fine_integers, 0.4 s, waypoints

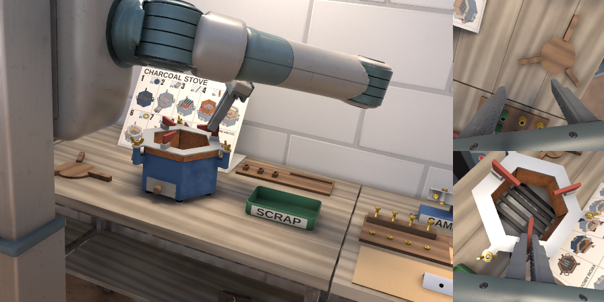R 511 -157 198, -8 39 -92, 85 50 14, 7. L 454 294 187, 0 0 -100, -87 -50 0, 82. Base. Camera -647 -620 589, 88 31 -35, 37 -92 11
51101,-15730,19750,-13764,-24829,-4502,704,45350,29415,18711,27162,-15781,24,8155,0,0,0

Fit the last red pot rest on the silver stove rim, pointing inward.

51211,-15653,19456,-13639,-24136,-3983,3,45358,29421,18708,27165,-15783,21,8155,8,1,1
